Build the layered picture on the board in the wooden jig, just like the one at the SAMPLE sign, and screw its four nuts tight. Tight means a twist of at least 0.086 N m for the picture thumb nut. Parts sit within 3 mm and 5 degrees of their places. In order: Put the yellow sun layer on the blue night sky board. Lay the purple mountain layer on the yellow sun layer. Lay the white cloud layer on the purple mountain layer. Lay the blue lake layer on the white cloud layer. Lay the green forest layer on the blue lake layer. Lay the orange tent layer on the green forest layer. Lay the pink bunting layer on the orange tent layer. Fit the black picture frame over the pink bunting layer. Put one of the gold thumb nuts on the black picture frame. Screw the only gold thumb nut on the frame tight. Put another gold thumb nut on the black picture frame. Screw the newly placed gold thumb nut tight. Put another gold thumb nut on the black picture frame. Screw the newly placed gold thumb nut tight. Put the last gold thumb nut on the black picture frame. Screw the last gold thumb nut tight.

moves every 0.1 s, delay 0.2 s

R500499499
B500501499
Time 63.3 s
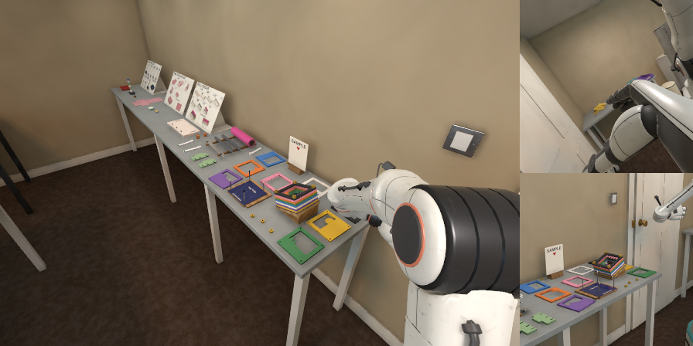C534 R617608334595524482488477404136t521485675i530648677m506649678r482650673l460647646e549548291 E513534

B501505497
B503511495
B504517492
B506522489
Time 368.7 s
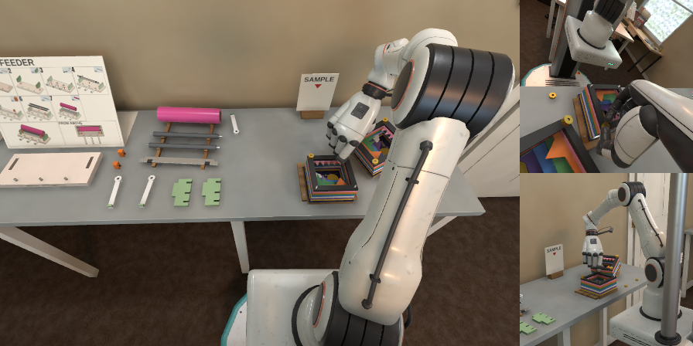C555 R568653374500600500447500415005t523548654i525584656m509563594r486560583l469558576e554549314 E500554

R499499498500443499500m500499507l500500503
R499499498499443498500m500499507l501497505
R499499498499442498500t501500500m499499507r500500503l501498505
R500498498500443499500l501498504
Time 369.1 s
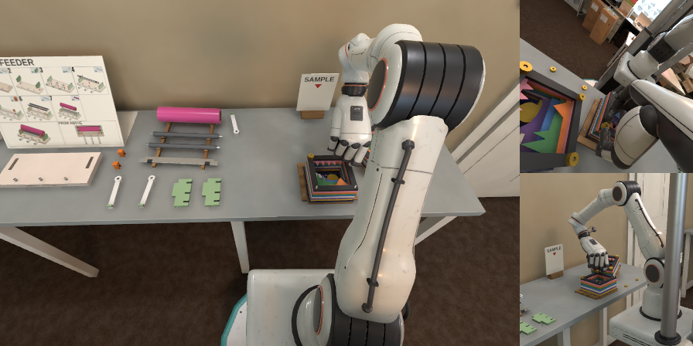C555 R568653373499600501529501404006t524547654i525586656m509562600r486559586l469557579e544545310 E500554

R501498497500443499500m500500503r500500503
R501498498500443499500m500500502r500500503l501500502
R501498498501443499500r500500503
R501498498501444499500t500501500i500499500r500499504
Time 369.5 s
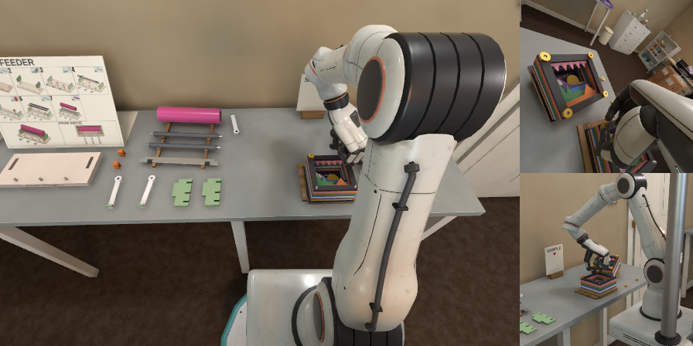C555 R569653373499600500587501451006t524547654i525587656m509562604r486558590l470555583e538535293 E500554

R501498498501448499500t500502500i500498500r500499502
R502499499502452499500t500501500i500499500r500499502l500500501
R502499500502456500500t500504500i500495500
R501499500501463500500
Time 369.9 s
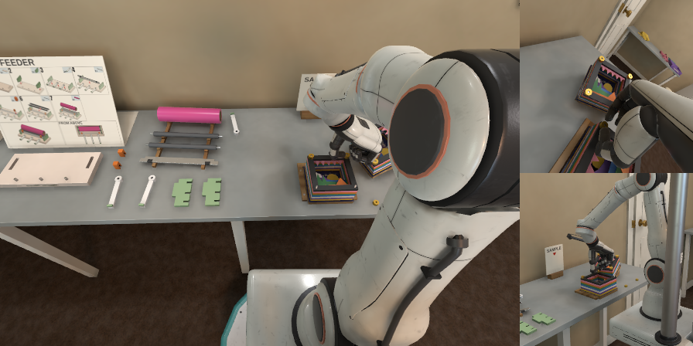C555 R570653373500600499592501540004t525548654i525586656m509561605r486557593l470555584e539529271 E500554

R501498500502475500500t500504500i500496500
R501498500502490500500t500501499i500497498r500500499l500500499
R500499499501507500500t500505497i501493496m500500496r500500496l501501497
R499500499500523500500t501501499i501497498l501500496
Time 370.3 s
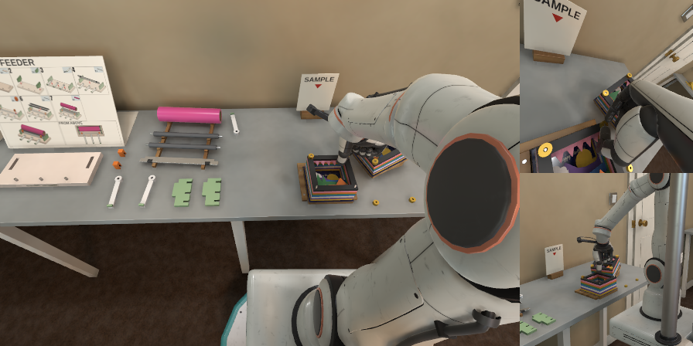C555 R570653373500600499571500571000t525551654i525583657m509561605r486557594l470555585e539529263 E500554

R498500499500535500500t500502499i500497499m500500496r500500496l501501496
R498500499500543500500m500501497r500501497
R498501500500547500500t501504498i501497499m500501497r499501497l500501498
R498501501499551500500t501505498i500496499m500500497l500500498
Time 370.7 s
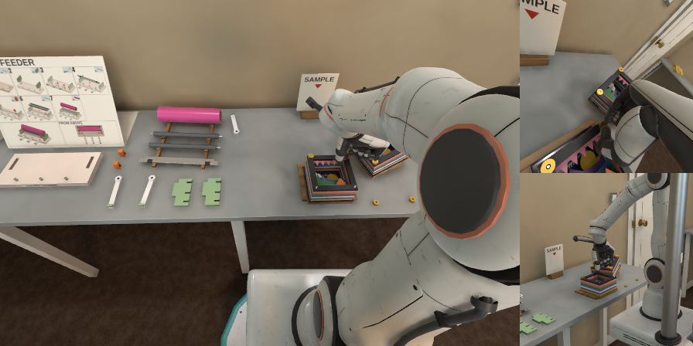C555 R570653372500600501595500530000t524551654i526581655m509562600r486557589l470557580e539530273 E500554

R498501501498554500500t502506498i501496499r500501498l500500498
R498501502498556501500t502507497i501495498m500500498r500501498
R499502502499556501500t502508497i501494498m500501498r500501498l500501498
R500502503499557501500t503509496m500501497r500501498
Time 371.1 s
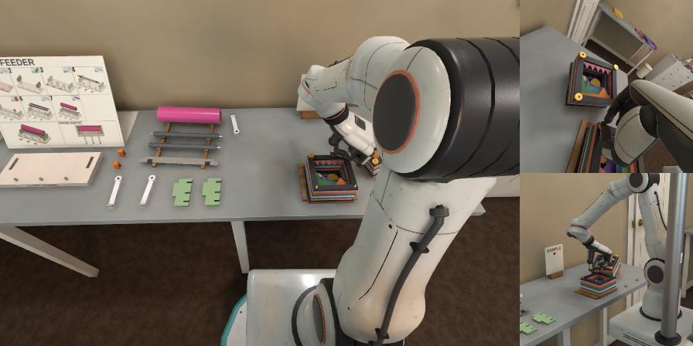C555 R569653373500600501587500451000t523550654i526580656m509562597r486558586l469557578e538536295 E500554

R501502502499557501500t503510496i501493497r500501497l501501498
R503502502500558501500m500500497r500501497l501501498
R503502502500557502500m500501497r499501497l500501497
R504503501500558502500t504509496i501494497m500501497r499501497
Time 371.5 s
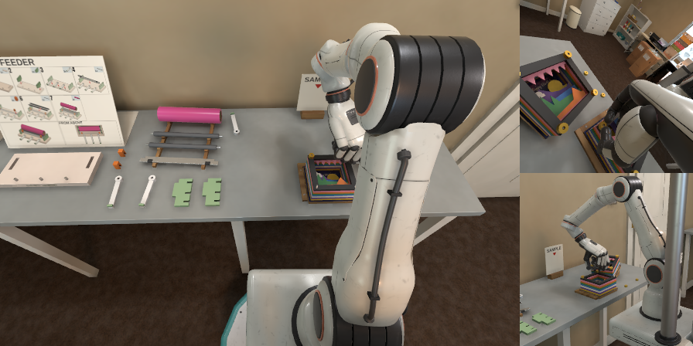C555 R568653374502600501518500402000t523550654i526580656m509563593r486559583l470558575e545546312 E500554

R504503500500555502500t503505498i501496499m500500499r500501499l500500499
R503502498501547502500t501501500i500499500m500499502r501500501l501500501
R503502498501535502500t501500500i500501500
R503502498501518501500t501499500i500502500r500499501
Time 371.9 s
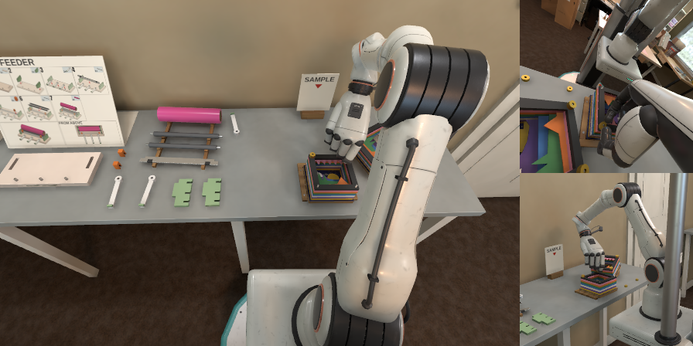C555 R568653375501600499442500419000t522550654i526580656m509563592r486560581l469559574e555549314 E500554

Rt501497500i500502500
Rt500497500i500502500
R500499499501500501500t500497500i499503500
R500499499i499503500
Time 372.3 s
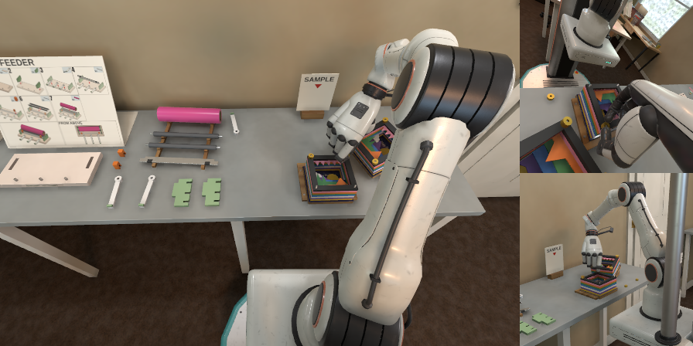C555 R568653374501600500430500429004t523548654i526583656m509563593r486559582l469559574e557548313 E500554

R500499499500494500500t500499500m500500501r500500501l500499502
R499499499500479500500t501500500m500499506r500499503l501497504
R497499499500463500500m500500508l500499503
R497499499500452500500m500500503r500499503l500499502
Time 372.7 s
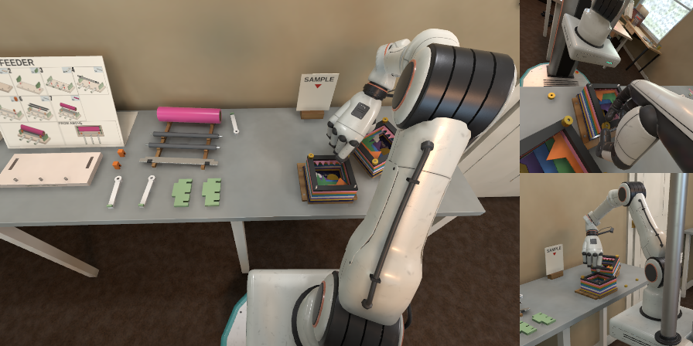C555 R568653374500600500441500420007t523546654i525586656m509562595r486559584l469557576e555549314 E500554

R498499499500446499500t501500500m500500503r499499503l500500502
R499499498500443498500m500500503l500500502
R499499497499442498500r500500503l500500502
R500498498499443498500m500500503r500500503l501500502
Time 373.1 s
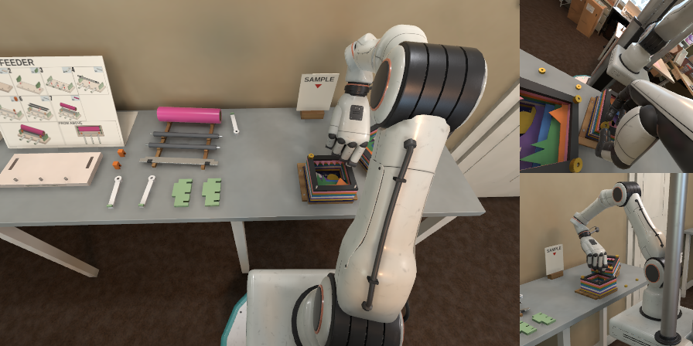C555 R568653374499600501516502401007t524546654i525587656m509562601r486557588l469557579e546546312 E500554

R500498498499442499500m499500503r500500503l501500502
R500498497500443499500r500500503l501500502
R501498498501444499500r500500503l500500502
R501498498501444499500m500500501
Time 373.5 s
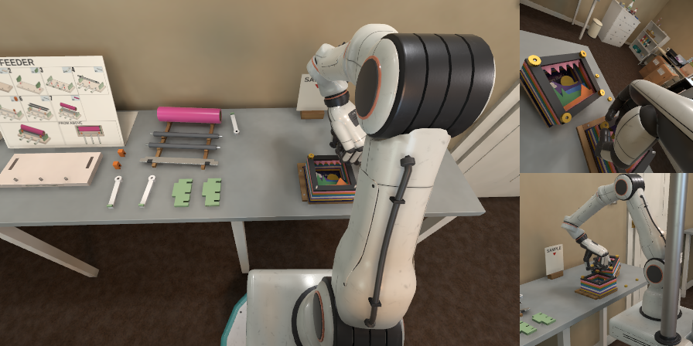C555 R568653373499600500586501450007t524546654i525587656m509562604r486557592l469557582e539536296 E500554

R501498498501446499500l501499502
R501499498501449499500t501504499i501497499m500500499r500500499l501499500
R501499499501453499500t500503500i500497500m500500501r500499500l501499501
R502499500502460500500t500504500i500496500
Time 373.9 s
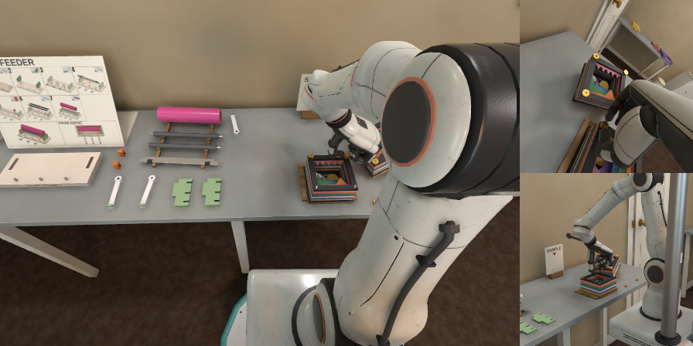C555 R569653373499600499596501529006t524547654i525586656m509561605r486557593l470556584e539530274 E500554

R502499500502467500500t500503501i500501501r500500501
R501499500502481500500i500501500
R500498500502496500500t500499500i500498500m500501500
R499499499501513500500t500501498i500495498m500500497r500500498l500501498
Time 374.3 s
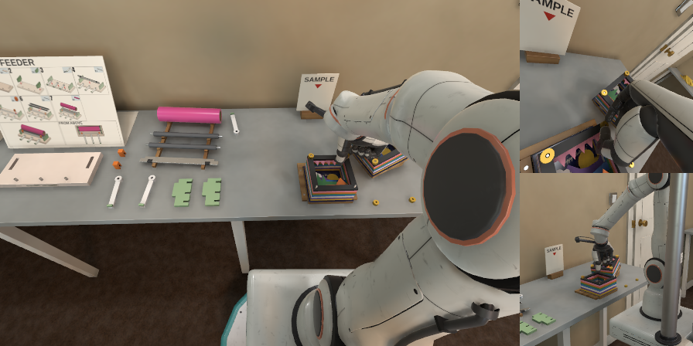C555 R570653373500600499571500570001t525551655i525586657m509561606r486557594l470555585e539529264 E500554

R499500498500527500500t500502498i501494498m500500496r500500496l500501497
R498500499500538500500m500500496r500500496l500500497
R498500500500546500500m500501497r500501497l500500497
R498501500499550500500t501504499m500500497r500501497
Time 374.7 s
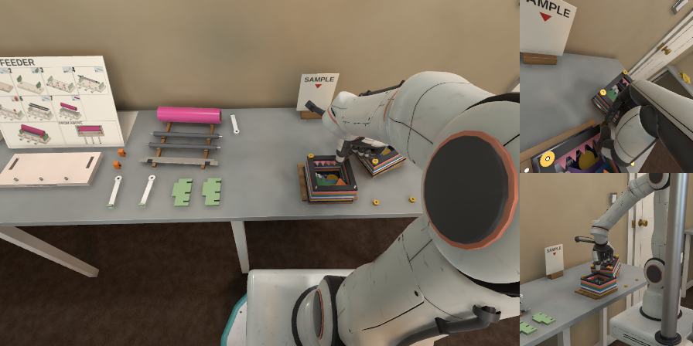C555 R570653373500600500588500548000t524551654i526582656m509561602r486557591l470556582e539529270 E500554

R498501501499552501500t501505498i500497499m500500497r500501497l501501498
R498501501499554501500l501501498
R498502501498555501500t502506498i501495499m500500498r500501498
R499502501498556501500t502507497i501495498m500500498r500501498l500500498
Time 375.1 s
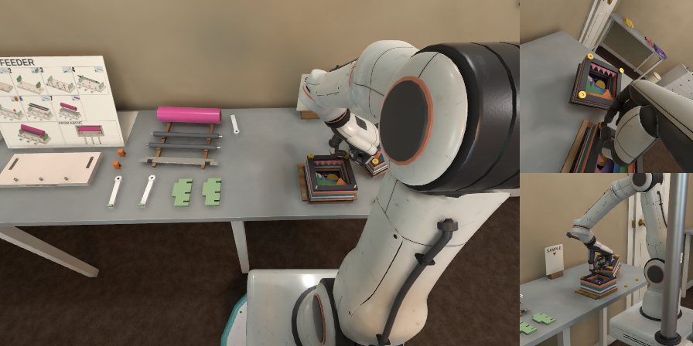C555 R569653373500600502593501463000t524551654i526581656m509562598r486558587l470557579e538534291 E500554

R500502501499556501500t502506497l500500499
R501502501499550501500t501503499i500498499m500501500r499500500
R501502500499543502500t501500500i500501500m500500501r500499501l500500501
R502502499500526502500t501499500i500502500
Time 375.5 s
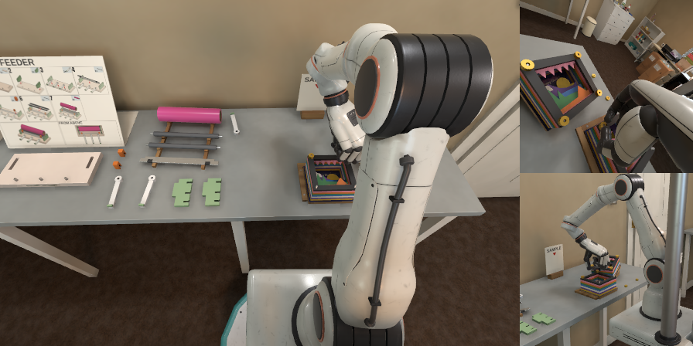C555 R568653373501600501544500410000t523551654i526581656m509562596r486559586l470557577e543544309 E500554

R502502499500510501500t501498500i500503500
R501501499t501498500i499503500
Rt501498500i499503500
Rt501499500i499500500
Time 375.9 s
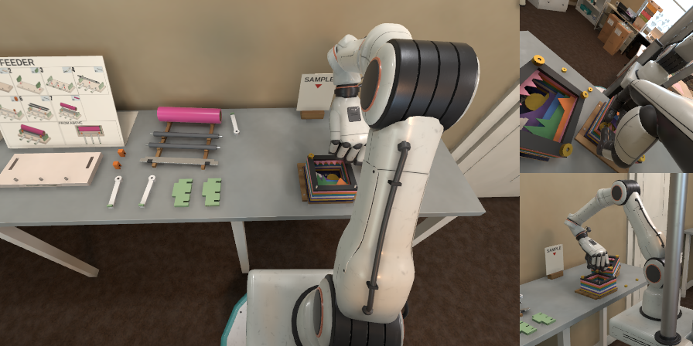C555 R568653373501600500513500401003t523549654i526583656m509562597r486558587l469557578e546546313 E500554

Rt501500500i500499500
R500501500i500499501m500500508r500499507l501499506
Ri501496501
Ri501495500
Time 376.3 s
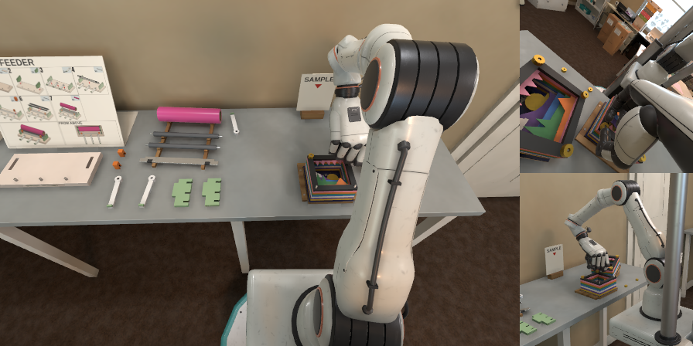C555 R568653374500600500513500401004t524547654i525584656m509561599r486557589l469556580e546547313 E500554

Rt501504499i500497498
Rt501505498m500500498r499501498l500500498
Rt501507498i501496497m500500496r500501496l500500497
R500499499500501500500m500500496r500500496l500500496
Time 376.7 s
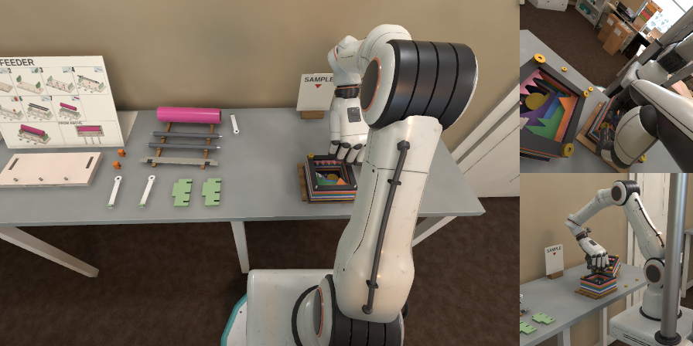C555 R568654374500600500513500401003t524548654i526582656m509562605r486557593l470556584e546547313 E500554

R501499499500508500500m500500496r500501497l501501497
R501500499500517500500i500496499r500501498
R501500500500528501500t501503499i500498499
R501500500500536501500
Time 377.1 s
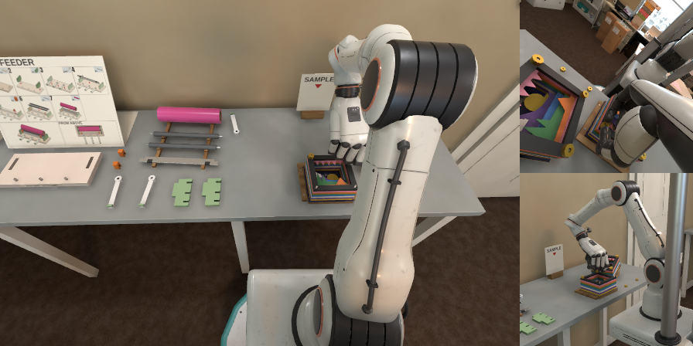C555 R568653374500600500500500400001t524550654i526582656m509562599r486558588l470557580e547548314 E500554

R501500500501537501500
R501501500501535501500
R501500500500529501500
R501501499500521501500t501502500m500500501r500500501l500499501
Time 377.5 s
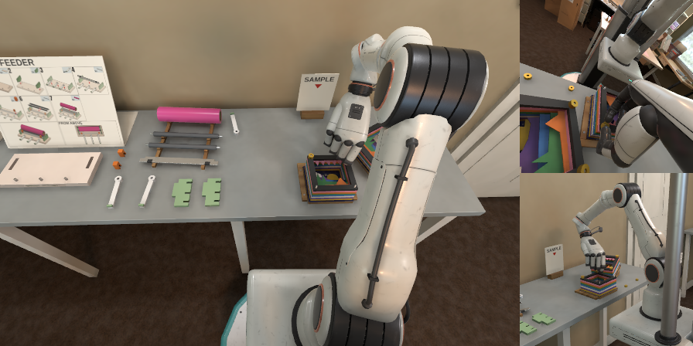C555 R568653374500600500455500411000t524550654i526582656m509562599r486558588l470557579e554549315 E500554

R500501499501512501500t500501500i500499500r500500501l500500501
Rt500499500i500500501m500500499r500500499l500501500
Ri500501500m500500499r500500499l500501499
Rt500498500i500502500
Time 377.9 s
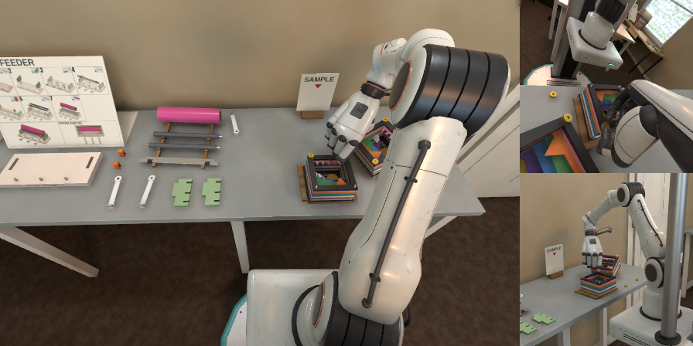C555 R568653375500600499432500427001t523550654i526582656m509562599r486558589l470557580e557549313 E500554

Rt500498500i500502500
Rt500498500i500502500
hold
Rm500500501
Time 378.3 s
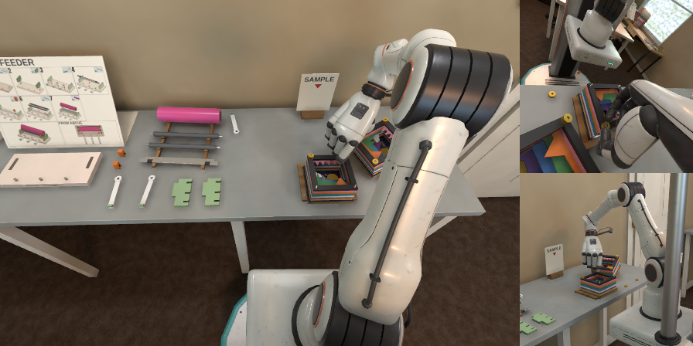C555 R568654375500600500432500426005t523547653i526585656m509562599r486558588l469557579e557549313 E500554

Ri499501500m500500504r500500503l500499502
Rt501500501m499500505l501498504
Rt501500501i499501501r499500503
Rm500500503r499500503
Rm500500502r500499502l500500502
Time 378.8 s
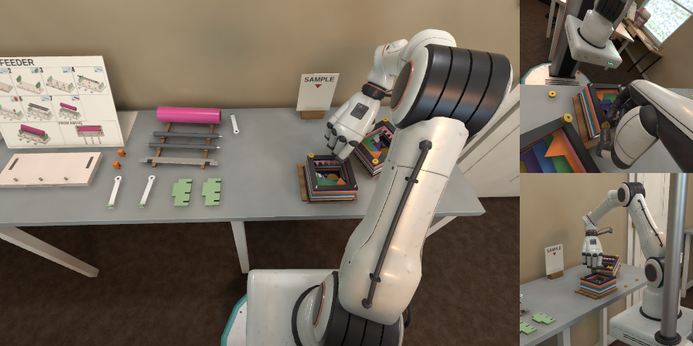C555 R568654375499600500432500426006t524547654i525587657m509561604r486558592l470555583e557549313 E500554

R499499499500490500500r500499502
R498498499500476500500
R497498499500465499500
R498499498500459499500t500501500i500498499
R499500498500460499500t500502500i500497499l501500499
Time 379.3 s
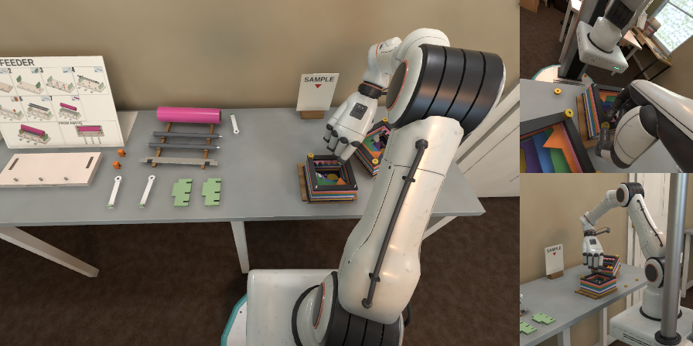C555 R568653375499600500452500412006t524547654i525587657m509561605r486557594l470555585e553549315 E500554

R500500498499465499500t500501500i500498500l501500500
R500500498499478499500t500504500i501495500
R500500498499492499500t500499500
Rt500499500i500498500
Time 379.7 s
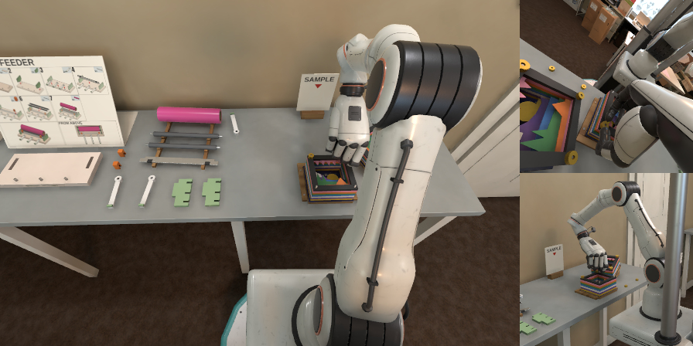C555 R567653374499600501507501400003t524549655i525585657m509561605r486557594l470555585e547547313 E500554

Rt501505497i501495497m500500499r500501498l500500498
Rt502513495i502490494m500500496r500500496l500500496
Rt502518492i503485491m500500495r500500496l501500496
R500499499t502515493i502487493m500500495r500500496l501501496
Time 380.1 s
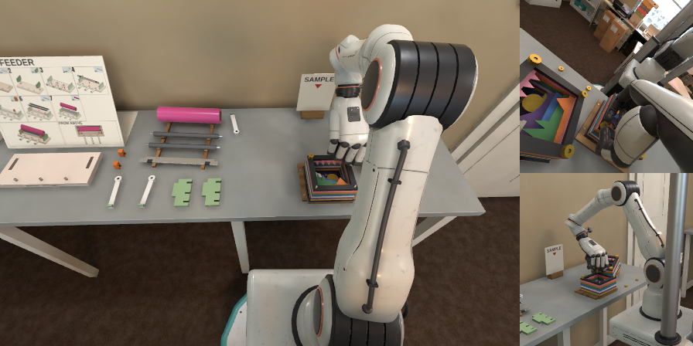C555 R567654374500600500508500400000t525550654i526581656m509561603r486557592l470556583e546547314 E500554

Rt502516493i502486493m500500496r500500496l501501496
R500499499500507500500t502517492i503485492m500500496r500501496
R500500499500517500500m500500496r500501496l500501497
R501500500501528500500t503517492i503484492m500500496r500501496l500501497
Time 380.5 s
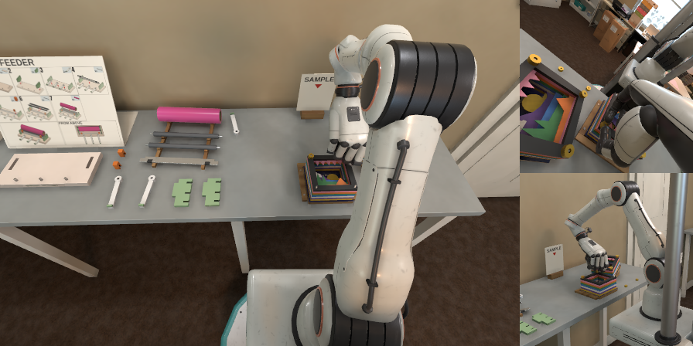C555 R567653374500600500504500400000t524551654i526581656m509562597r486557586l470557578e547547314 E500554

R501500501501536500500m500500496r500501496l500501497
R501500501501538501500m500501496r499501497l500501497
R501500500501535501500
R501500500501528501500i502485492m500502498r499502498l500501498
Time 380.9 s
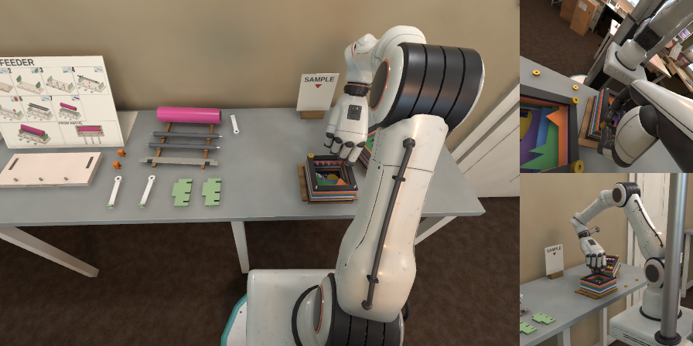C555 R567653374501600500456500410000t522551654i526581656m509562591r486558582l469558574e553549315 E500554

R501500500501521501500t505514494i502488494l500501499
R501500500501512501500t502506498i501495498m501500500r500501500
Rt501500500i501500500m500499501r500499501l500499501
R500500499t501498500i500501500
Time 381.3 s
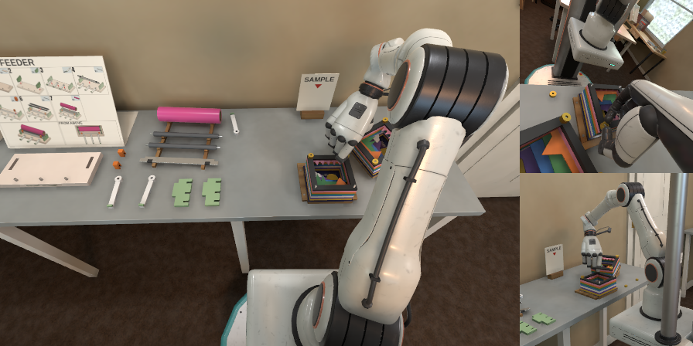C555 R568653375500600499431500428000t521551654i526581656m509564590r486560580l469559572e557549313 E500554

Rt501497500i500502500
Rt501497500i500503500l501500500
Rt500497500i499503500
hold
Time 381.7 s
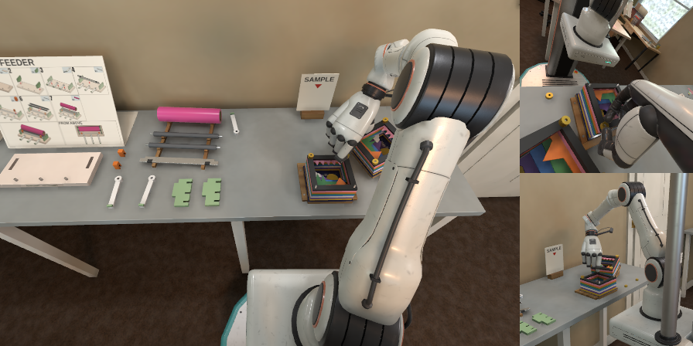C555 R568653375500600500430500429003t521549654i526583656m509563590r486559581l468558573e557548313 E500554

Rt501499500i499502500m500499506r500498503l500499502
Rt502500500m500500508r500498509l501498508
Rm500500509r500499508l501498507
Rt502500500m500500508r500499505l501499503
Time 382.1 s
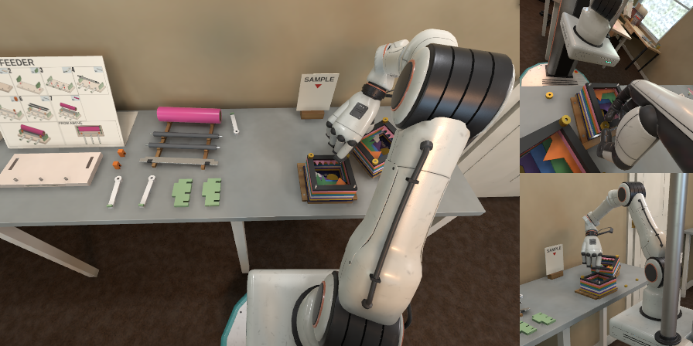C555 R568654375500600500430500429006t522546654i525586656m509562594r486557583l469558575e557548313 E500554

Rt501500501m500499505r500500503l500500502
Rm500500503r500500503l500500502
Rm500500502
Rt501498500i500502500r500501502l501500502
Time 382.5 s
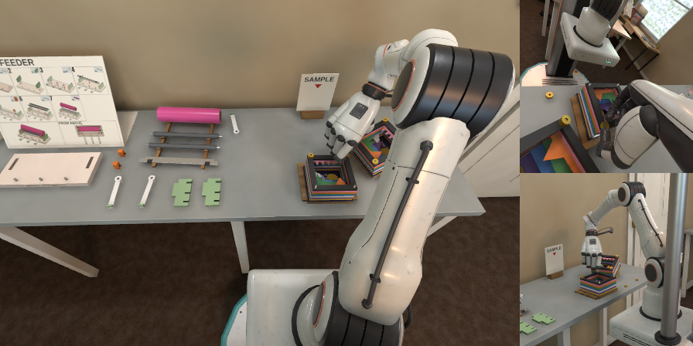C555 R568654375500600500430500429006t524547655i525587656m509561603r486556591l469556581e557548313 E500554

R500493498t500496500i499504500l501500502
R502486497
R509480489500494500500t500498500l500499501
R519477479500487500500
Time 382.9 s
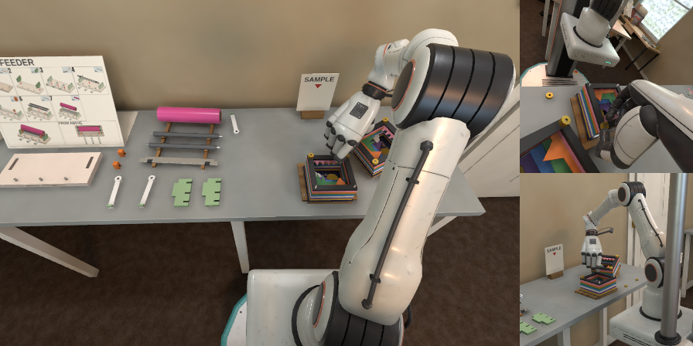C555 R568651374500600500430500429011t524543655i525590657m509561605r486557593l470556584e556547311 E500554

R527480470500481500500
R531487465499478500500
R534494465498476499500
R534497468498476499500
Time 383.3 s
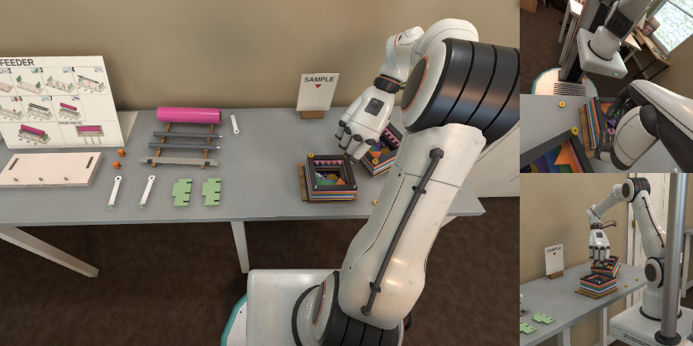C555 R578643363499600502451501413012t524543655i524591657m509561605r486557593l469555584e556542303 E500554

R531502474498477499500
R528507481498480498500
R522509488498484498500
R518509492499487499500
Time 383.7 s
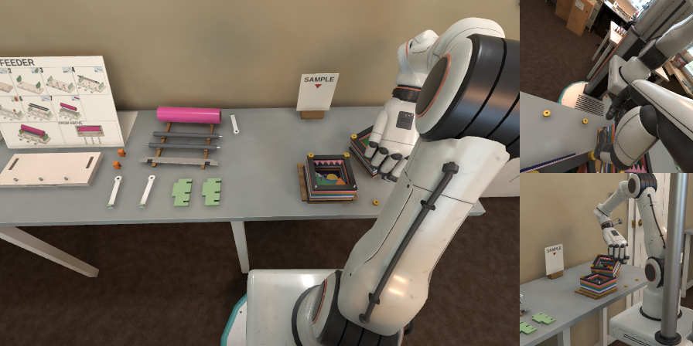C555 R591643352499600501479501402012t524543655i524591657m509561605r486557593l469555584e555539298 E500554

R520511492499485499500
R526515489499481499500
R531518487500478499500
R533519487500477499500
